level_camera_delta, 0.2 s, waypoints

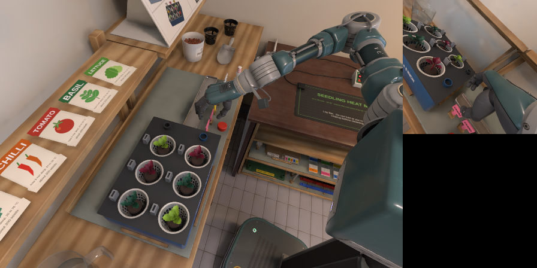R 56 581 499, -22 98 1, -97 -22 -12, 48, tips 15 15 124, 24 78 125, 6 78 125, -10 40 66, -21 39 59. Base. Camera 731, 4 81 59, 100 -5 0

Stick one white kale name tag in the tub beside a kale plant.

R514509553499511495501t500500500i500500500m500500500r500500500l500500500 B500500500
